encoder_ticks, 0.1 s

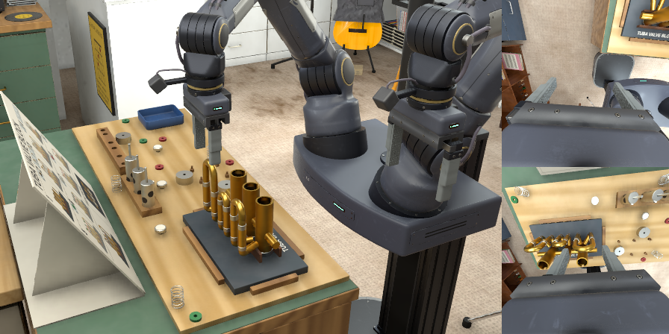R joints -31 44 9 70 -22 80 45, 481 46 1060, 0 0 -100, 0 -100 0, 63. L joints 1 -17 -12 106 -23 86 -12, 266 377 1124, 0 0 -100, 0 -100 0, 110. Torso joints 514. Base. Camera 856 996 1583, -39 -79 -48, -90 44 1
1697,2546,2153,2843,1795,2961,2556,63,2059,1852,1910,3258,1784,3029,1911,110,514,0,0,2048

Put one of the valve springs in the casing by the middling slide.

1721,2532,2150,2824,1795,2987,2518,63,2059,1853,1910,3257,1785,3029,1911,110,513,0,0,2048
